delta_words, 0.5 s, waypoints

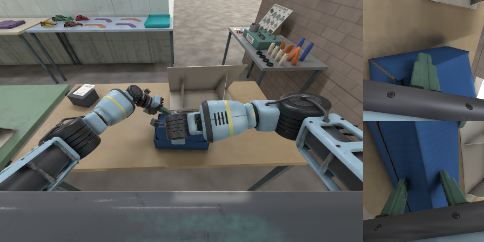R -11 483 372, 0 82 57, 0 -57 82, 52. L -72 537 532, 72 68 14, 69 -71 -15, 0. Base. Head 0 49. Camera 1435, 0 75 66, 100 0 0

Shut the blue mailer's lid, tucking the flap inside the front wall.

R down 19 near 9 tipnear 10 open 9 L right 1 down 7 near 3 tipaway 0 open 1 B500500500 E500500
